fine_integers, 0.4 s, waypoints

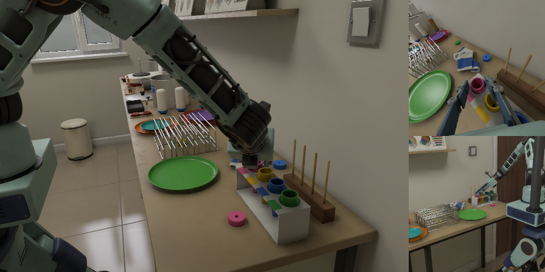R 607 -30 112, 40 66 -64, 85 -52 0, 46. Base. Camera 284 -669 466, 26 89 -37, 95 -30 -5
60710,-2958,11164,-21956,-12327,-10306,4550,0,0,0

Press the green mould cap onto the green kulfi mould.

60940,-2472,12271,-22171,-12456,-10047,5651,-5,-16,1
